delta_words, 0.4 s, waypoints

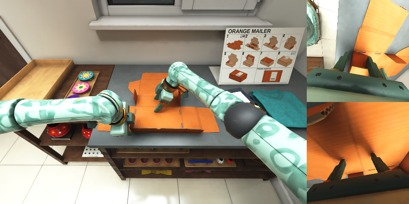R 17 512 448, -41 91 1, -1 0 -100, 75. L -99 474 295, 14 94 31, -4 -30 95, 54. Base. Head 2 48. Camera 1290, 0 74 67, 100 0 0

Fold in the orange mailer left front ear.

R down 8 near 1 tipaway 0 open 1 L right 45 down 3 near 8 tipaway 0 close 32 B500500500
